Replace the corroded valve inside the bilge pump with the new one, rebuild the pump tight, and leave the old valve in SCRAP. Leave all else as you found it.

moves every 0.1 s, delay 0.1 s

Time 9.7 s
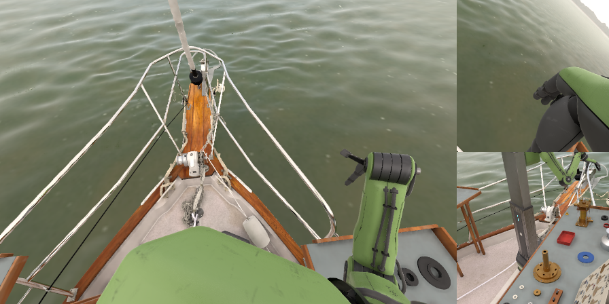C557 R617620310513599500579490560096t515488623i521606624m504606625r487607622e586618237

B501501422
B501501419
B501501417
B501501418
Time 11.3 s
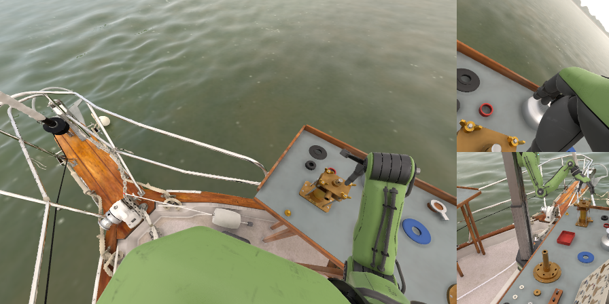C557 R617620310512599501579490560096t515488623i521606624m504606625r487607622e586618235

R500499501
hold
hold
hold
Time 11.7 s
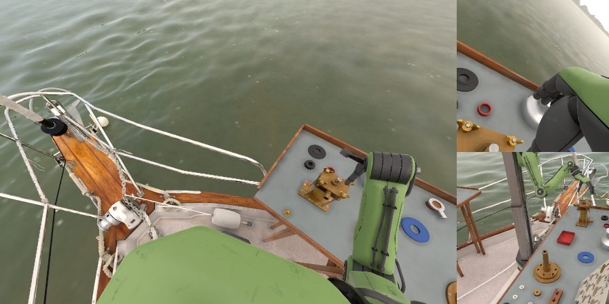C557 R617620310512599501579490560096t515488623i521606624m504606625r487607622e586618235

B500500500
Rt509505502i500504498m500501500
Rt540530500i501512494m500511498r500505499
Rt559560485i504528483m500527493r498515494
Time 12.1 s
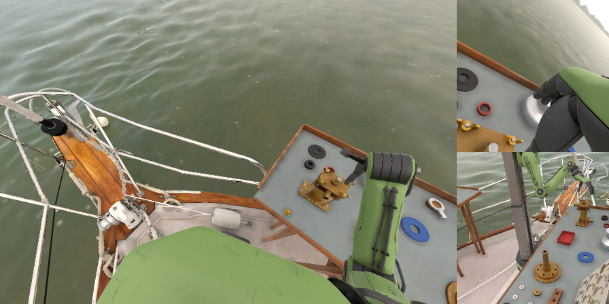C557 R617620310512599501579490560096t520490624i521606624m504607625r487607622e586618235

Rt549585465i505536474m500535486r497524488
Rt507588452i505530476m500530483r496526484
Rt483562464i503514486
Rt484529482m501509492
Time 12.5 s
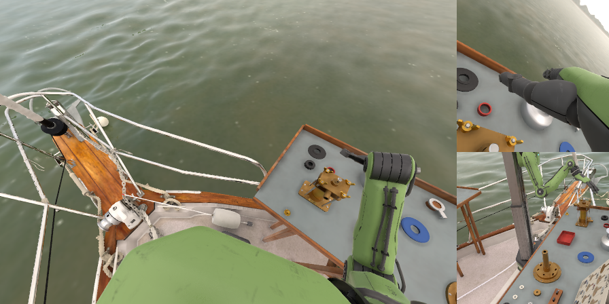C557 R617620310512599501579490560044t574584587i526642599m504644610r484634608e586618235

Rt492507497i498494506m500501499
Rt496492507i492470523m500477514r500486509
Rt489478512i489437530m500423514r502443515
Rt479464510i493417520m502401477r506409488
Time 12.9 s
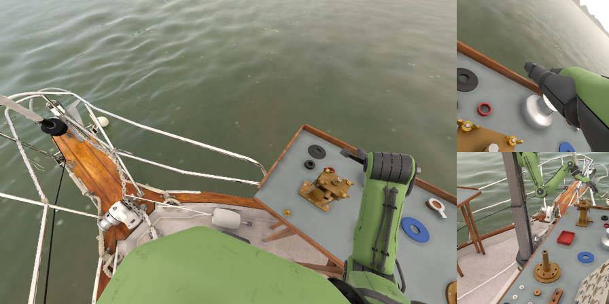C557 R617620310512599501579490560019t559597582i522627613m504636616r483630610e586618235

Rt469455498i498435506m502423457r506421456
Rt472464492i501466498m502468459r506458452
Rt482477495i500492498
Rt491490499i500498499m500498493
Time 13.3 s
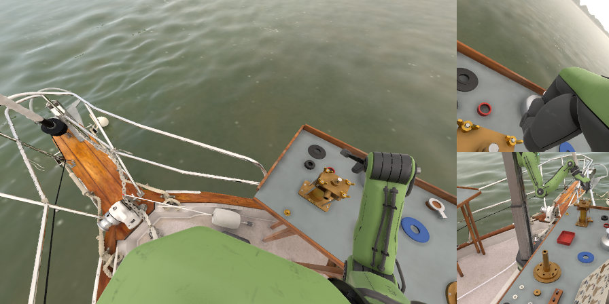C557 R617620310512599501579490560000t528550583i517554626m506544581r490540574e586618235

Rt497498499i500496499m500500495r500500494
R502502501499498499500t498498499i500498499
R504506503498496498500i500499500
R507510505497494496500t499499499i500499500
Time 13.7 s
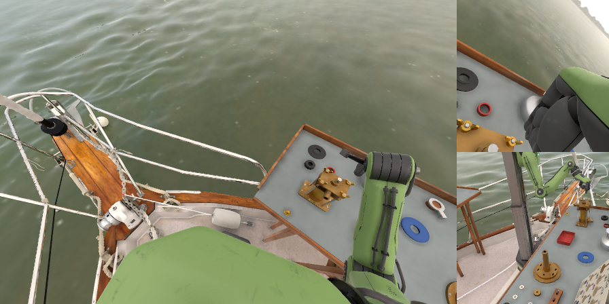C557 R617621310514599500578489562000t522544581i517549625m506544575r490540567e586618235

R509513507496491495500i500499500
R511515507496490494500
R511516507496489493500
R510517506497490494500
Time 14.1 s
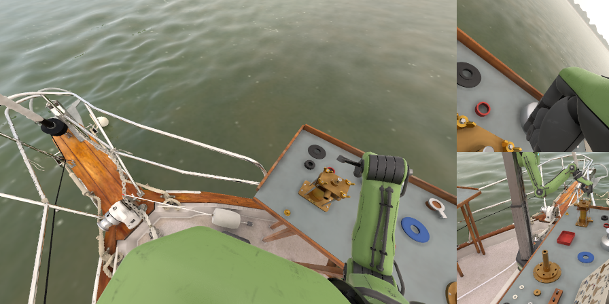C557 R622626313521598496569488572000t521544581i517548625m506544575r490540566e586618234

R507519505498492495500
R504523503499494497500
R501526501500495499500
R500524500500497500500
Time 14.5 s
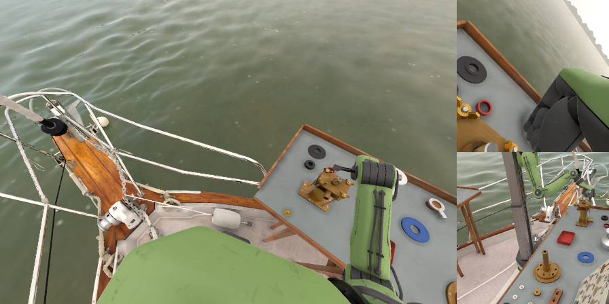C557 R625635315527596496559486580000t521544581i517548624m506544575r490540566e584620230

R500519500500498500500
R497511497500498500500
R494504494
R492500492
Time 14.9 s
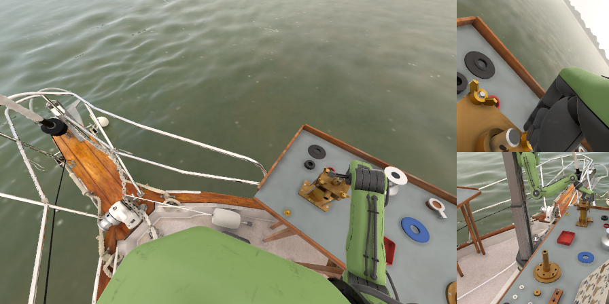C557 R624642314527596497556487582000t521544581i517548624m506544575r490540566e582621227

R492500491
R493500492
R494500492i501495499
R494500493499500500500i501494498
